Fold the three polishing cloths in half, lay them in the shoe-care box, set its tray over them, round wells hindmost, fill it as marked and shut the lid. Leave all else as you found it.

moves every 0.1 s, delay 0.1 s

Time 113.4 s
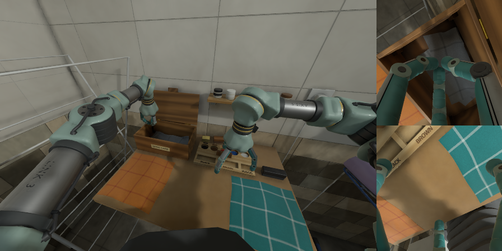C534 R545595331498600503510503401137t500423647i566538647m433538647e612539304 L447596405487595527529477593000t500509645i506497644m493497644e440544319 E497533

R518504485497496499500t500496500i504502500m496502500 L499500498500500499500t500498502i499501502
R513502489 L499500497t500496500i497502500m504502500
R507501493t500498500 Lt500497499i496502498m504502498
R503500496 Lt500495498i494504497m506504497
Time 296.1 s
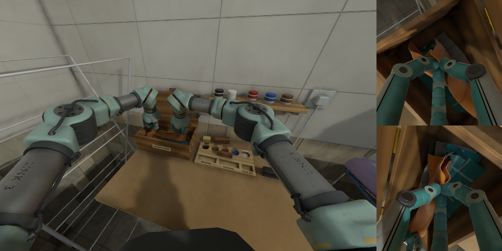C534 R491602393498592540471538412000t500494648i508506647m494506648e547547325 L451602403489592537531468589000t500508647i507495646m494495647e428543316 E497533

R505470513510500501500 L506475515513501497500
R506470514510500501500 L506477516513502497500
R506472515510500501500 L506480517513502497500
R507473517510500500500 L507483518513502497500
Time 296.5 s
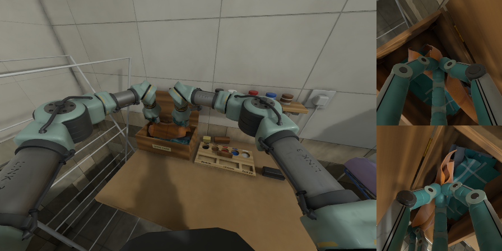C534 R493590399497586552470548418000t500494648i508506647m494507648e550541324 L453593410493585553531451582000t500508647i507495646m494495647e425541315 E497533

R507476518511500499500 L507485519514501496500
R507478518511500499500 L506488518513501496500
R506481517510501499500 L505490517512501496500
R505485514508501499500 L504493513509501498500
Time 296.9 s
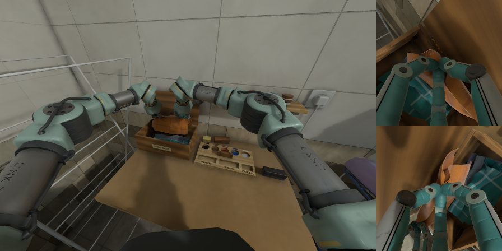C534 R495583407497579562471558424000t500494648i508506647m494507648e550539324 L455588418498576565530438573000t500507647i507495646m494495647e425543316 E497533

R504490510506501499500 L504495509507501498500
R503494505 L503497504
L502498501
hold
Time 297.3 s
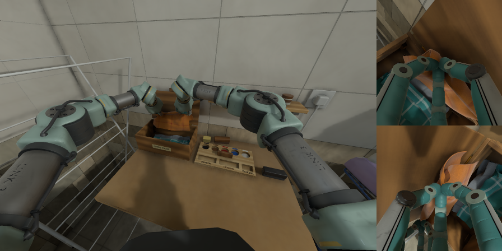C534 R496580410499576565471562427000t500494648i508506647m494507648e550538324 L456587421500572569529434569000t500507647i507495646m494495647e425544316 E497533

hold
hold
hold
hold
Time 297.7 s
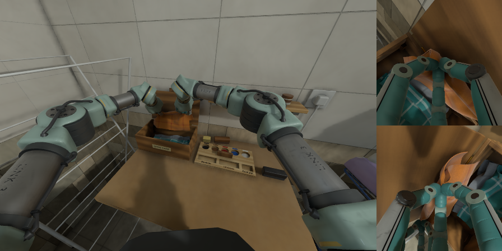C534 R496580410499575566471562428000t500494648i508506647m494507648e550538324 L456587421500572569529434569000t500507647i507495646m494495647e425544316 E497533

hold
hold
hold
hold
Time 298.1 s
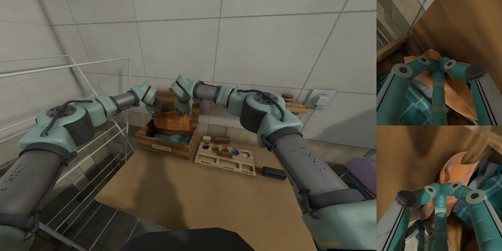C534 R496580410499575566471562428000t500494648i508506647m494507648e550538324 L456587421500572569529434569000t500507647i507495646m494495647e425544316 E497533

R501500498 L501500498
R501502498 L501503499
R501505498 L501507500
R500508498499499500500 L501510500
R500511497 L501513500
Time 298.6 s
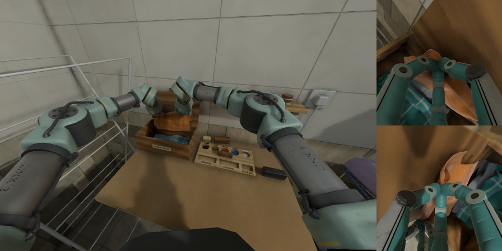C534 R496582410499576566471562428000t500494648i508506647m494507648e550539324 L456589421500572569529434569000t500507647i507495646m494495647e425545316 E497533

R500512497 L501514499500500499500
R500514496499500500500 L501515498
R500515495498500500500 L500515498
R499515494498500500500 L500514497
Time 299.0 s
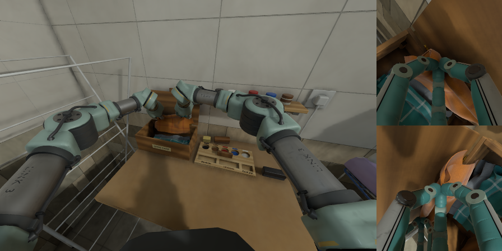C534 R496587409498577564471561426000t500494648i508506647m494506648e550542325 L456595422500572569529434569000t500507647i507495646m494495647e425549317 E497533

R499515493497500500500 L499513495499500500500
R499514492497500500500 L499512494498500500500
R498513490496500500500 L499510493497500500500
R497512488495500500500 L499509492496500500500
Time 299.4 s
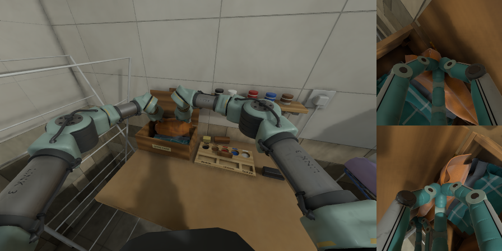C534 R495593407498579561471558424000t500494648i508506647m494506648e550544325 L456600421500574568529435570000t500507647i507495646m494495647e425551317 E497533

R497512487495500500500 L498508491495500500500
R498512488495500500500 L498510491495500500500
R499513491496500500500 L498511492495500500500
R500514494497500499500 L499514493496500500500
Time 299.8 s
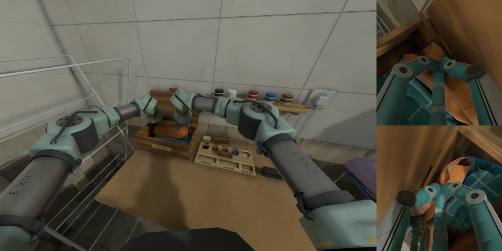C534 R494598403498583556471554421000t500494648i508506647m494506648e550546325 L455604418500577563529439574000t500507647i507495646m494495647e425552317 E497533

R500516496498501499500 L500515494496500500500
R500516496498501499500 L500516495
R500516497 L500515495498500500500
R500514497499500499500 L500513495498500500500
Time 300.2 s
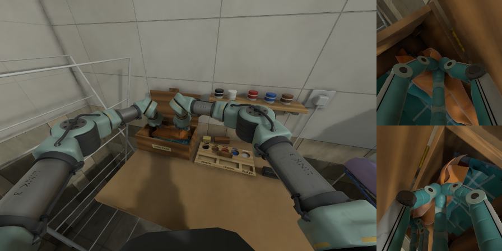C534 R494604402500584554471552419000t500494648i508506647m494506648e549549325 L455610417501580560529442576000t500507647i507495646m494495647e425555317 E497533

R500513497 L500511496
R500510497499500499500 L500508497
R501507498 L500506497
hold
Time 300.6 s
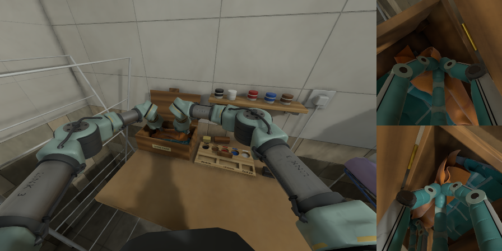C534 R493608402501585553472551419000t500494648i508506647m494506648e548551326 L455614416501581559529443577000t500507647i507495646m494495647e425557317 E497533

hold
hold
R500500497 L500499496499500501500
R500502495499500500500 L500500494497500501500
R499504493497500500500 L499500491495500501500
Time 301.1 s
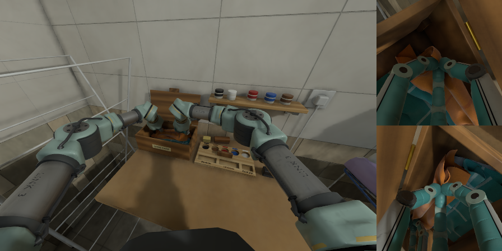C534 R493609401501585553472551419000t500494648i508506647m494506648e548552326 L454615416500581558529444578000t500507647i507495646m494495647e425557317 E497533

R499506492496500501500 L498501489494500501500
R498507490496500501500 L497501487493499502500
R498509489495500500500 L496502485492499503500
R498509488495500500500 L497502483491499503500
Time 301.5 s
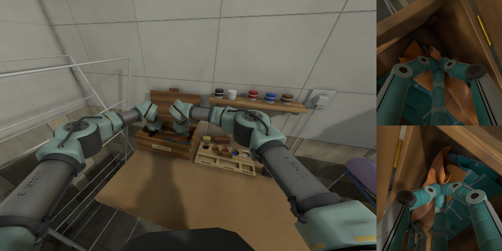C534 R493612399500587549472547416000t500494648i508506647m494506648e547553326 L453616412498586551529452582000t500507647i507495646m494495647e426556317 E497533

R497509488494500500500 L496503483491499503500
R497508488494500501500 L496502483490499503500
R497507488494500501500 L496501483490499504500
R498507488494500501500 L496500483490499504500
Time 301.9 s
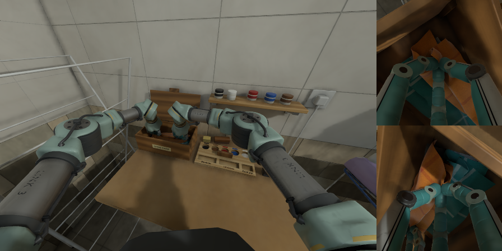C534 R491615395500590543471541413000t500494648i508506647m494506648e546554326 L452617407495590542530461587000t500508647i507495646m494495647e427555317 E497533

R498507488494500501500 L496500483490499505500
R498506488494500502500 L496501483490499505500
R497506488494500502500 L496501483490499505500
R498505489494500501500 L496500484490498505500
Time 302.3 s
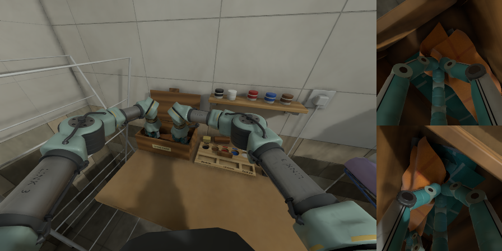C534 R490618391498593535471533410000t500494648i508506647m494506648e546556326 L450619401489595530531475592000t500508647i507495646m494495647e430553318 E497533

R498504490494500501500 L496499485491498504500
R498503492495500501500 L498498488493499503500
R499502494 L498498490496500502500
R499500496 L499498493498500502500
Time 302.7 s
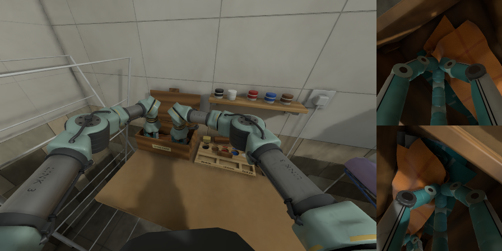C534 R489620389497595530470528409000t500494648i508506647m494506648e545556326 L449619398485596522530484594000t500508647i507495646m494495647e433552318 E497533

hold
hold
hold
R501498498499499500500t500529480i469480472m533478469 L500499499t500474482i471518474m532520471
R502498498t500520486i477485481m525483479 L500499499500499499500t500482488i478513483m524515480
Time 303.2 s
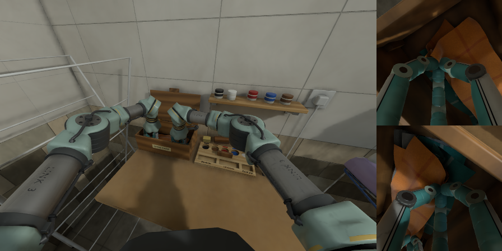C534 R489620388497596529470527408000t500494648i508506647m494506648e545557326 L448619397483597520530485594000t500508647i507495646m494495647e433552318 E497533

Rt500502495i494494494m507494493 L500498499t500497496i494504495m506505493
Rt500489498i506502499m493502498 Lt500509499i506497500m493497499
R501497499t500488499i508504500m490504499 L501497498t500510500i508495501m491495500
Rt500489500i509505501m489505500 L501497498t500510501i509494502m490495501
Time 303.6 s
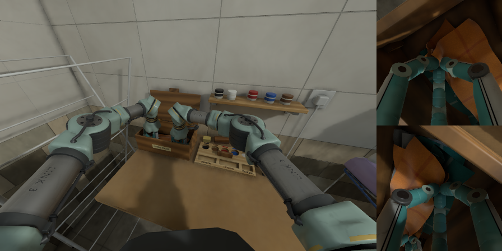C534 R489620388497596529471526408006t500488645i510505645m492506645e545556326 L448619397484597520529485594006t500512645i510495645m491495645e434552319 E497533

R501496498t500495501i505503501m494503501 L501496498t500504501i505497501m494497501
R501496498t500500501m499501501 L501495498i501499500m498499500
R501493498 L501493499t500499500
R501491498i499500500m501499500 L501491499m501500500
